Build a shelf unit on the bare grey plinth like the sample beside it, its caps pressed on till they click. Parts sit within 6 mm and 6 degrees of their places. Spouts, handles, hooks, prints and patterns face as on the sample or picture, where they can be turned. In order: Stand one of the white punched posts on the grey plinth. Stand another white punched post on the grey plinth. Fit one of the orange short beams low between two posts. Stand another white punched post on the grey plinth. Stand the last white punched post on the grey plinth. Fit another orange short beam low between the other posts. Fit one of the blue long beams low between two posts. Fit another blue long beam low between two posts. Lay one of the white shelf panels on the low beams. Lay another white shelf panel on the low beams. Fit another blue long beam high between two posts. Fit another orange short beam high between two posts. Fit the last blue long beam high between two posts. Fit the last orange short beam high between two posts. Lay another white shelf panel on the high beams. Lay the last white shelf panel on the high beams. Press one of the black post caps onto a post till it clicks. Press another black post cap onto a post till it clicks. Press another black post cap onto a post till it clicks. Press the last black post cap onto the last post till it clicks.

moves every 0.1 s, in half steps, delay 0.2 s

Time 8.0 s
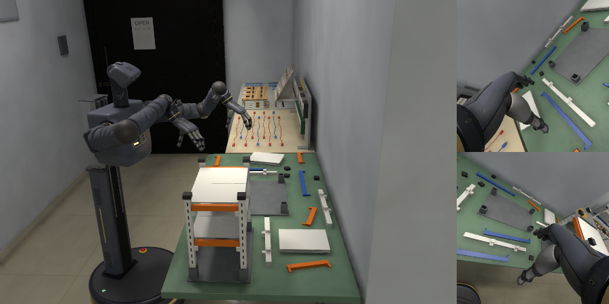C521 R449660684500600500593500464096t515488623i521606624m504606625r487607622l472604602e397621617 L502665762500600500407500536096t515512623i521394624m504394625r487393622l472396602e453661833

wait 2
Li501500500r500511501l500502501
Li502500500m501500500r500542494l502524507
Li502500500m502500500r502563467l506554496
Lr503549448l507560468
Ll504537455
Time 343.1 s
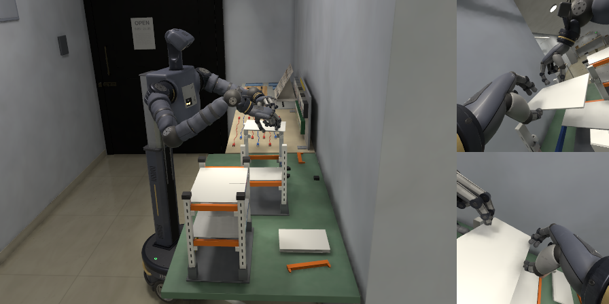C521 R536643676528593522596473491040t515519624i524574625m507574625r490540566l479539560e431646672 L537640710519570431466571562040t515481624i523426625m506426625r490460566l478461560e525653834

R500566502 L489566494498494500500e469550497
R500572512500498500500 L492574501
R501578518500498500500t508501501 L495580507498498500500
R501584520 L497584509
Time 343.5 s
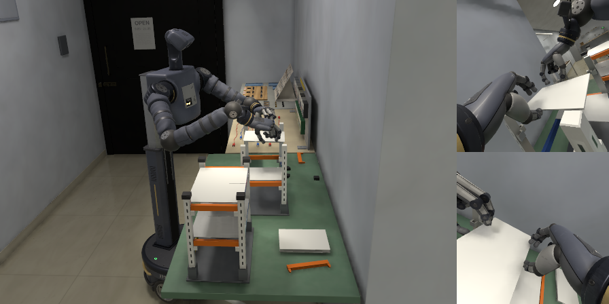C521 R536657674528593523596473494041t515519624i524574625m507574625r490540566l479539560e427652674 L535653708522570432463571560040t515481624i523426625m506426625r490460566l478461560e519663834

R499578518e480530511 L495578509
R499562516t509502500e483522509 L497562505
R500542512t509503499 L496544501
R502526510 L496526499
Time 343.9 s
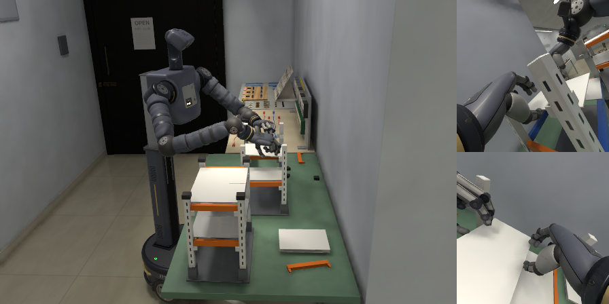C521 R536674677527593523596473495041t515518625i524574625m507574625r490540566l479539560e424658676 L535672711523570432463571560040t515481624i523426625m506426625r490460566l478461560e512672837

R501514508t508502499 L497512496
Rt508502500
L497498496
hold
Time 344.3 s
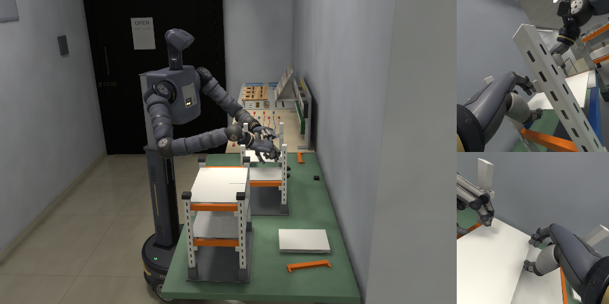C521 R536678677527593523596473495040t515520624i524574625m507574625r490540566l479539560e423660677 L535676711523570432463571560040t515481624i523426625m506426625r490460566l478461560e510674838

L497498496
Rt507501500
hold
hold
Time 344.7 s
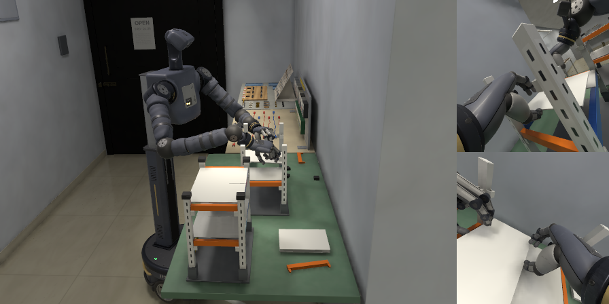C521 R536678677527593523596473495040t515520625i524574625m507574625r490540566l479539560e423660677 L535676711523570432463571560040t515481624i523426625m506426625r490460566l478461560e510674838

R500500514494500499500 L496500499504498497500
R501502520486498498500 L496504503510498496500
R502504528483498495500 L495508507511498494500
R503506532483498493500 L496512511511496494500
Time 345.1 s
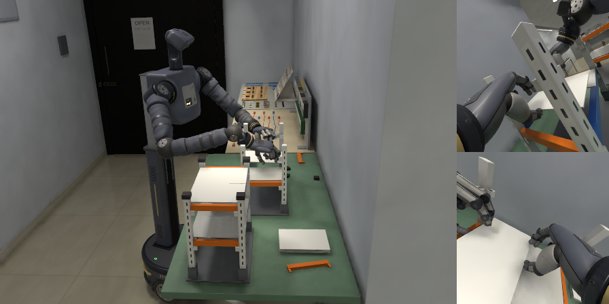C521 R536679678528594520596473496040t515520624i524574625m507574625r490540566l479539560e423660677 L535676712524571434463570562040t515481624i523426625m506426625r490460566l478461560e511673838

R503510532481498495500 L496514513511496494500t504492499e507492505
R502512528483498495500 L495516509513498494500
R502516522483500497500 L498516500514498496500
R500516514486500500500 L497516494514498498500
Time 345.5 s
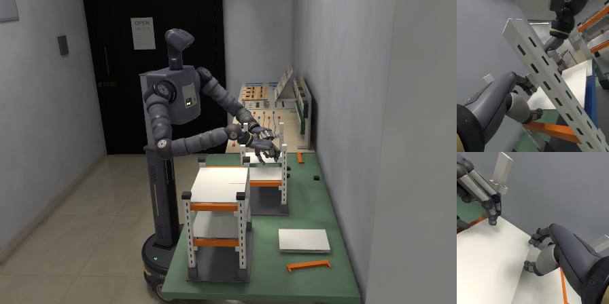C521 R536680682531595507595469502040t515519625i524574625m507574625r490540566l479539560e421662678 L535679715529576442465565567040t515481624i523426625m506426625r490460566l478461560e513671839

R502512510492500501500 L499512494
R501506508t507502499 L499506494502500500500
hold
hold
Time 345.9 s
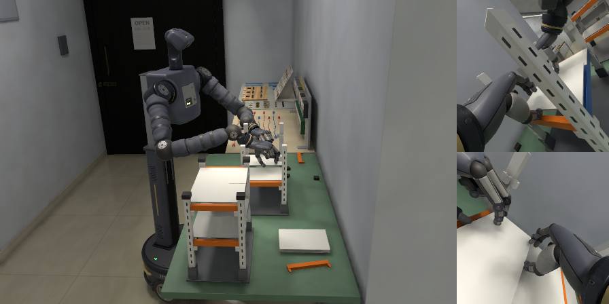C521 R537683683531595498595469505040t514519624i524574625m507574625r490540566l479539560e421663678 L535683715531580448465560572040t515481624i523426625m506426625r490460566l478461560e514670838

L499500496
hold
Rt508502501
R501502506 Lt504494499
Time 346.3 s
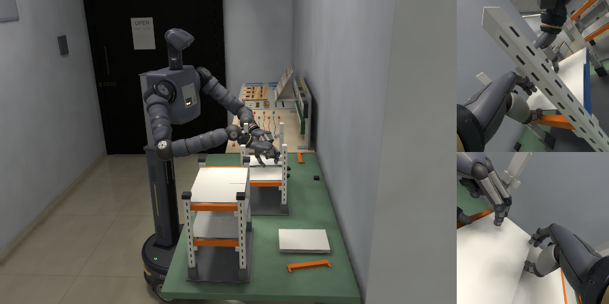C521 R536684683531595498595469506040t515519624i524574625m507574625r490540566l479539560e421663678 L534683715531580448465560572039t515479624i523426625m506426625r490460566l478461560e514670838

L500500498
R500504502 L500500500
R502504500 L500500502t504495500
R502504500 L501500504
R502504500 L501498504
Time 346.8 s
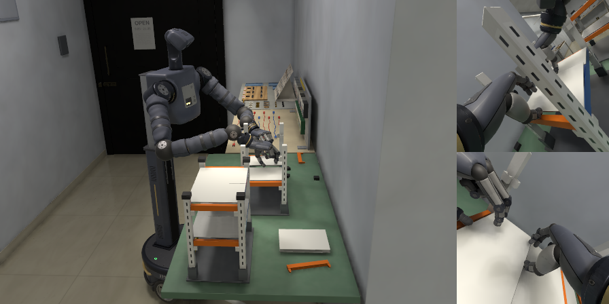C521 R536683683531595498595469506040t516520625i524574625m507574625r490540566l479539560e421663678 L534683715531580448465560572038t515479624i523426625m506426625r490460566l478461560e514670838

R500504498t505501500 L501498504t503498500
R501502494t504501500 L499498506
R501500492t502501500 L500496510t502500500
R500496490t499500500 L502496510t498503500
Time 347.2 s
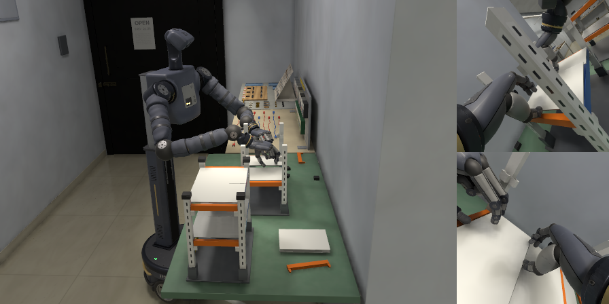C521 R536683682531595499595469505039t520521625i524574625m507574625r490540566l479539560e421662678 L534683716531580448465560572035t518476624i523426625m506426625r490460566l478461560e514671839

Rt497499500 L501498506t497504500
Rt496499500
Rt496499500 Lt498502500
Rt497499500
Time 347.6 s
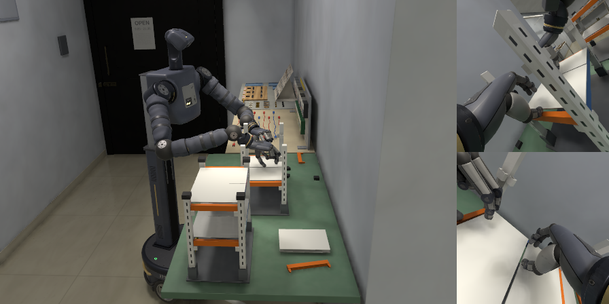C521 R537683681531595499595469505039t519521625i524574625m507574625r490540566l479539560e421662678 L534682718531580448465560572038t516479624i523426625m506426625r490460566l478461560e514670840

hold
hold
L500500502
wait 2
R498496502 L500498502
R498490502 L499494506
